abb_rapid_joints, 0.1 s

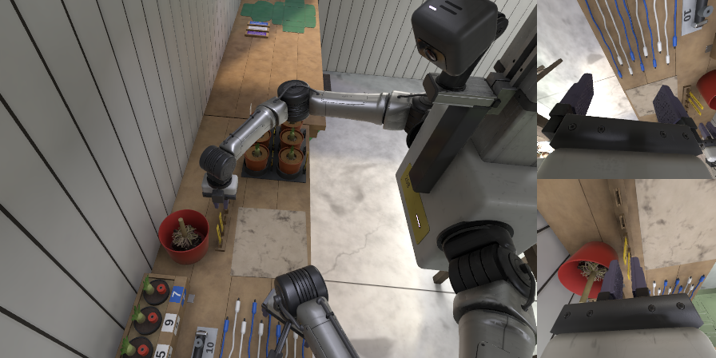R joints 81 19 -89 79 82 -86 -31, 590 -64 169, 0 0 -100, -100 -1 0, 16. L joints 119 64 -125 132 93 -75 -56, 379 288 249, 0 0 -100, 87 -50 0, 94. Torso joints 510. Base. Camera 449 498 956, 1 -65 -76, -100 -8 6
T_ROB_R: MoveAbsJ [80.5,19.2,-89.0,78.5,81.9,-86.1,-30.8], vmax, fine, tool0;
T_ROB_R: g_MoveTo 16.1;
T_ROB_L: MoveAbsJ [118.6,63.5,-125.0,132.2,93.3,-75.3,-55.6], vmax, fine, tool0;
T_ROB_L: g_MoveTo 93.5;
Set_torso [510.5];
Set_base [0.0,0.0,0.0];

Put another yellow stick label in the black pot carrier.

T_ROB_R: MoveAbsJ [79.3,16.5,-90.2,74.9,80.9,-84.0,-31.5], vmax, fine, tool0;
T_ROB_L: MoveAbsJ [118.6,63.5,-124.9,132.3,93.4,-75.2,-55.5], vmax, fine, tool0;
Set_base [0.0,-0.1,0.0];
